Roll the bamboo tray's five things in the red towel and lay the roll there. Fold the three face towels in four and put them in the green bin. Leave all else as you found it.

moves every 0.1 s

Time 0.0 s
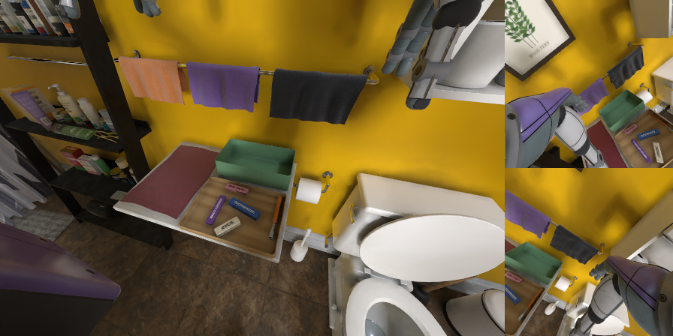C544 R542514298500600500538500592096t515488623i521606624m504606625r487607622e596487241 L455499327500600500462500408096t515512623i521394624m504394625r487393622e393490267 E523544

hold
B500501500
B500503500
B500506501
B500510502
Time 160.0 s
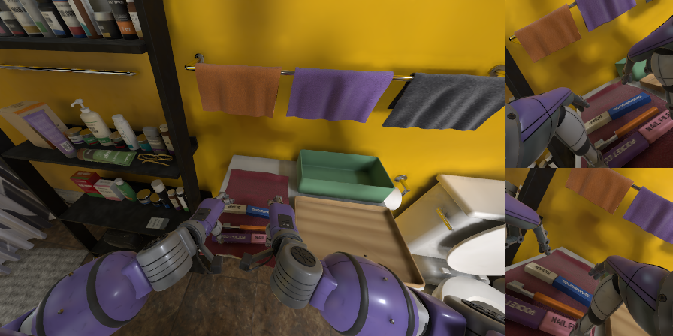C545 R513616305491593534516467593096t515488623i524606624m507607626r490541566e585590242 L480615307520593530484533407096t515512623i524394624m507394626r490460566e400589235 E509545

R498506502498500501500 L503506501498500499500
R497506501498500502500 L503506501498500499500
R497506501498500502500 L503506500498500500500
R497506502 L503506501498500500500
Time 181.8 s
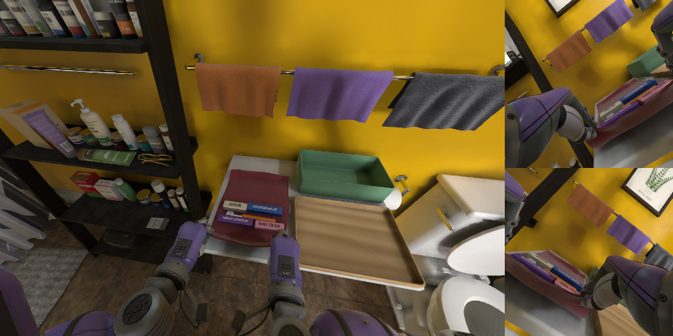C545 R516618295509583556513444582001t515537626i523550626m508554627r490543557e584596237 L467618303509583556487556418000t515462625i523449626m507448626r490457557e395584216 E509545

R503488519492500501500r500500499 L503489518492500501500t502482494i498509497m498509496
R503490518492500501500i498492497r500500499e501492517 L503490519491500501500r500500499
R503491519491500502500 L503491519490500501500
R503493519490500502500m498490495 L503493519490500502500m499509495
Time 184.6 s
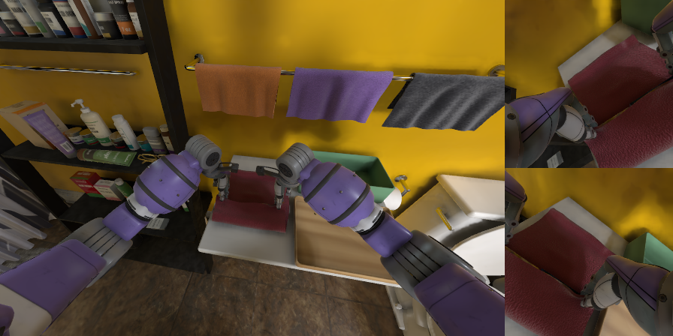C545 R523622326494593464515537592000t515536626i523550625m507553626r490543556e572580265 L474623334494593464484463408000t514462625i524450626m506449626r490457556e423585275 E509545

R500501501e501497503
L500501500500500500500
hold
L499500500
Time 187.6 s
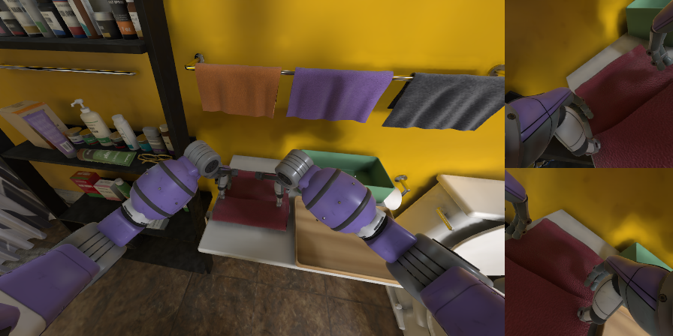C545 R523623332497598482516519597041t515519624i524575626m506575625r490540566e574580263 L475623340497598481483481403041t515481624i523426625m507425625r490460566e421586273 E509545

R501501502507500499500 L500500503508500498500
R500500502507500499500 L500500502507500498500
R500499501506500499500 L500500502505500499500
R500499501504500499500 L501499501504500500500
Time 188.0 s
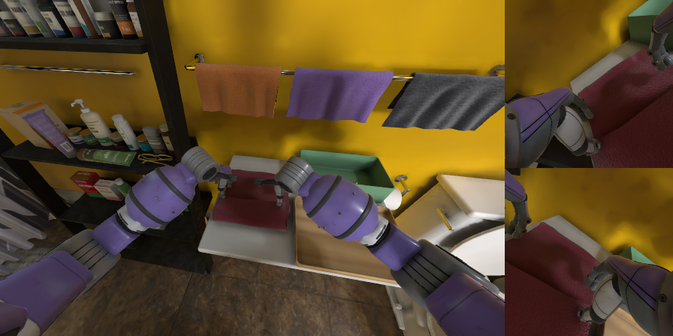C545 R524623333498600490517510598041t515519624i524575626m506575625r490540566e576582261 L475623341499600490483490402041t515481624i523425625m507425625r490460566e419587270 E509545

L501500501
hold
hold
hold
R500499501501500500500 L500498500501500500500
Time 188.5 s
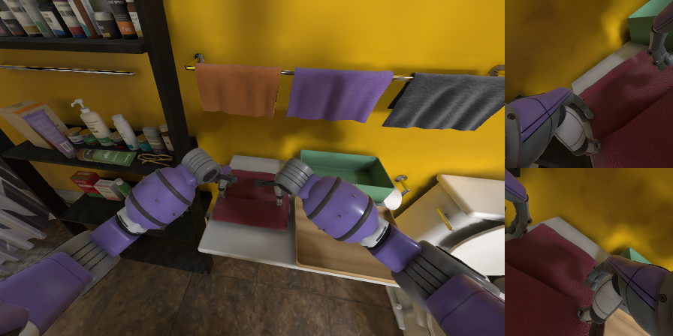C545 R523623337499600493516507598041t515519624i524575626m506575625r490540566e575583265 L474624345499600493484493402041t515481624i523425625m507425625r490460566e418588273 E509545

R501497502 L500497501
R502494503502500500500 L501494503502500499500
R502492505503500499500 L502492505503500499500
R502491506504500499500 L502491505504500499500
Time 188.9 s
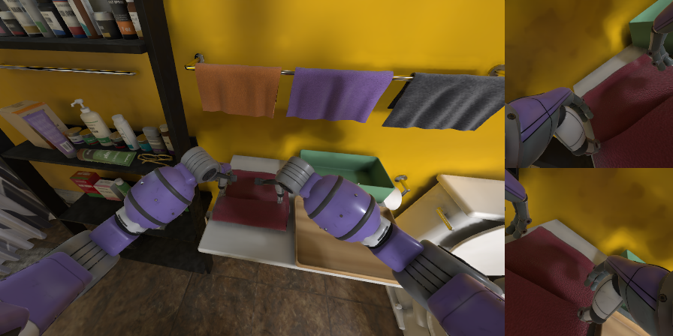C545 R523621338499600496516504599041t515519624i524575626m506575625r490540566e576582266 L475621347499600496484496401041t515481624i523425625m507425625r490460566e418588273 E509545

R501491505504500500500 L501491504503500500500
R501493504 L501493503502500500500
R501496503501500500500 L501496502502500500500
hold
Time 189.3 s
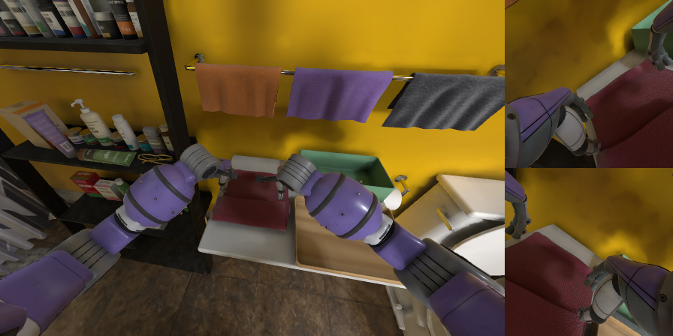C545 R525618336499600499517501599041t515519624i524575626m506575625r490540566e577581262 L476618345500600499483499401041t515481624i523425625m507425625r490460566e419587270 E509545

L500500500
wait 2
R501500503t500501500i500499500m500499500 L501500503t500499500i500501500m500501500
R502500507 L502500507
R503500513 L503500514
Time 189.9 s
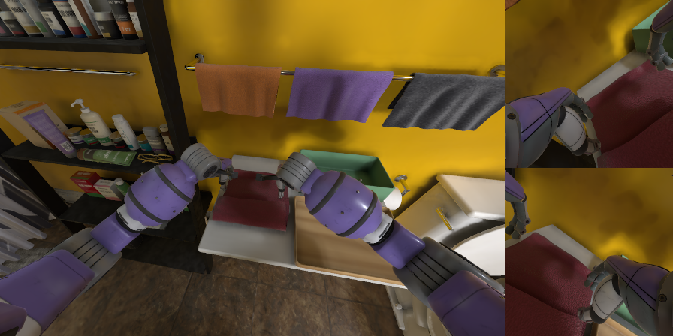C545 R525618338500600500517500599039t515520624i524574626m506574625r490540566e576580262 L477618346500600500483500401039t515481624i523426625m507426625r490460566e419587271 E509545

R505500519e497492509 L505500519
R506501525e495490512 L506501525
R507501529 L508501529
R507503529 L508502530
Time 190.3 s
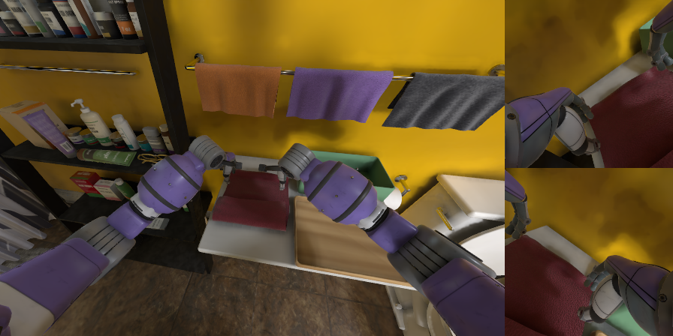C545 R528618348500600499517501599039t515520624i524574626m506574625r490540566e574577267 L479618356500600500483500401039t515480624i523426625m507426625r490460566e426585277 E509545

R508503527 L507504527
R506506523 L506506524
R505507519 L505507521
R504507515 L504507517
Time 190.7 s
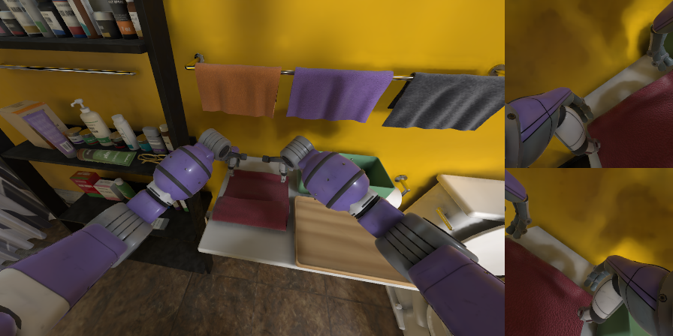C545 R529621362500600499516501599039t515520624i524574626m506574625r490540566e569575275 L481621370500600500484499401039t515480624i523426625m507426625r490460566e432583286 E509545

R504506512 L504506512
R503505508 L502505508
R501503505 L502503506
hold
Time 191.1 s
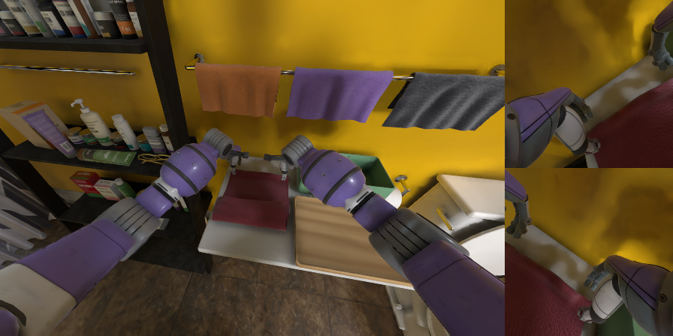C545 R530623365500600500516501599039t515520624i524574626m506574625r490540566e566574277 L482623374500600500484500401039t515480624i523426625m507426625r490460566e436582288 E509545

R500501501
hold
hold
R500501500 L500502500
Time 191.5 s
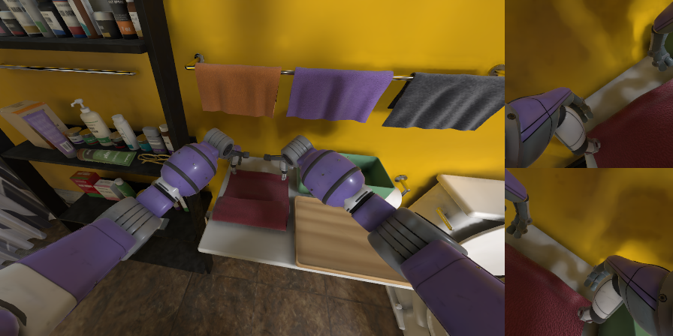C545 R530623366500600500516500599039t515520624i524574626m506574625r490540566e566574277 L482623374500600500484500401039t515480624i523426625m507426625r490460566e436582288 E509545

R500502500 L500503501
R500505501 L500505501
R500507501 L500506501
R500508501 L500508501
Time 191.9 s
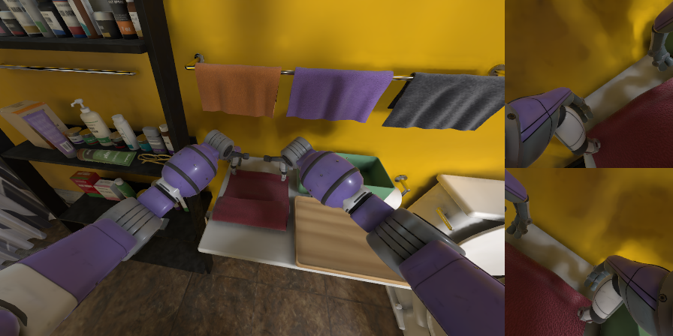C545 R530625366500600500516500599039t515520624i524574626m506574625r490540566e565574277 L482625375500600500484500401039t515480624i523426625m507426625r490460566e437582288 E509545

R501509501 L500508501
R500508501 L500508501
R500507501 L501507501
R500505500 L501506500
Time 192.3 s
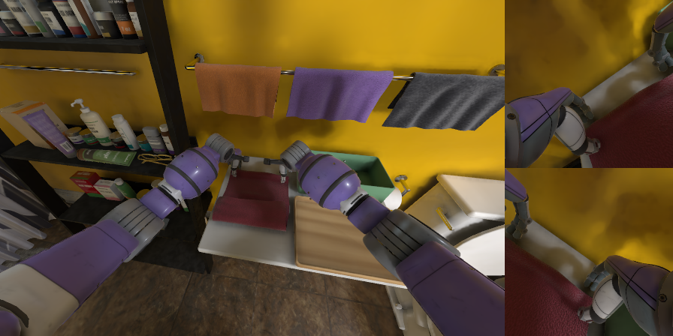C545 R531628366500600500516500599039t515520624i524574626m506574625r490540566e564575276 L482628375500600500484500401039t515480624i523426625m507426625r490460566e438582288 E509545

R500504500 L500504500
R500503500 L500503500
R500502500
hold
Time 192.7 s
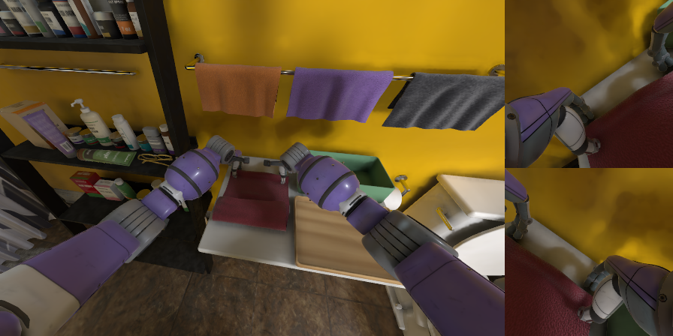C545 R531630366500600500516500599039t515520624i524574626m506574625r490540566e564575276 L482630375500600500484500401039t515480624i523426625m507426625r490460566e438583288 E509545

hold
hold
R500500499t500504500i500494500m500496500 L499500499t500495500i500505500m500505500
hold
R499500498t500504500i500494499m500496500 L499500498t500495500i500505500m500505500
